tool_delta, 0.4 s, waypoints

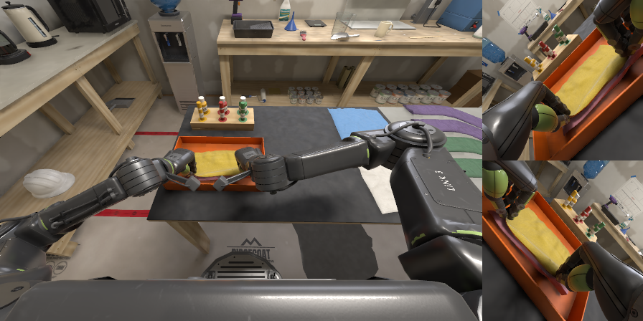R 7 451 305, -2 99 16, -33 -15 93, 0, tips 14 44 124, 18 52 126, 4 46 125, -13 47 122, -28 49 109. L -167 457 307, 1 98 18, -23 18 -96, 0, tips 14 -39 125, 21 -50 126, 4 -50 126, -13 -47 122, -27 -49 110. Base. Head 0 52. Camera 495, 0 79 61, 100 0 0

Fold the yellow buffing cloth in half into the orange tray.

R502494500496498500501t504519492i501486494m501494497r500501500l500500500 L501504499504499500500t504476490i499513494m500506497r500499500l500500500 B500500500 E500500
